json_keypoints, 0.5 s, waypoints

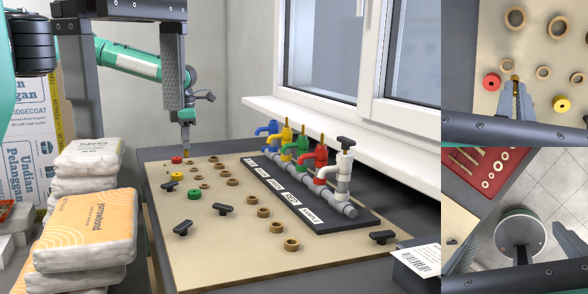R 557 -38 344, 0 0 -100, 0 -100 0, 110. L 188 676 81, -1 0 -100, 65 -76 0, 6. Base. Camera 760 -305 403, -40 87 -28, 91 41 -2
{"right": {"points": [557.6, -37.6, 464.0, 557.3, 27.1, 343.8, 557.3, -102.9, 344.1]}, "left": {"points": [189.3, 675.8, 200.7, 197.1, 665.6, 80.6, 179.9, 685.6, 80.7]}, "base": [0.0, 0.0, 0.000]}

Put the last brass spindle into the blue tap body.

{"right": {"points": [557.7, -38.3, 463.9, 557.5, 26.5, 343.8, 557.5, -103.5, 344.0]}, "left": {"points": [279.5, 716.6, 293.3, 285.9, 709.3, 173.3, 272.9, 724.6, 173.3]}, "base": [0.1, -0.1, -0.001]}
